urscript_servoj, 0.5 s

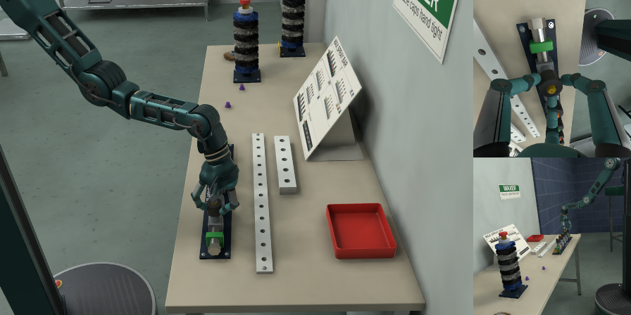R joints 45 34 51 -8 -60 -162, 423 -349 112, -12 21 -97, -47 85 24, 37, tips 0 -31 152, 22 12 153, -21 12 153. Torso joints 839. Base. Camera 143 -1209 895, 31 75 -58, 92 -40 -3
servoj([0.7859, 0.5915, 0.8960, -0.1377, -1.0535, -2.8223])
rq_move(192)
set_thumb([0.000, -0.031, 0.152])
set_index([0.022, 0.012, 0.153])
set_middle([-0.021, 0.012, 0.153])
set_torso([0.839])
set_base([0.000, 0.000, 0.0000])

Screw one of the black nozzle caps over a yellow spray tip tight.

servoj([0.7695, 0.6368, 0.8097, -0.4395, -1.3252, -1.8072])
rq_move(223)
set_thumb([0.000, -0.021, 0.149])
set_index([0.011, 0.006, 0.147])
set_middle([-0.011, 0.006, 0.148])
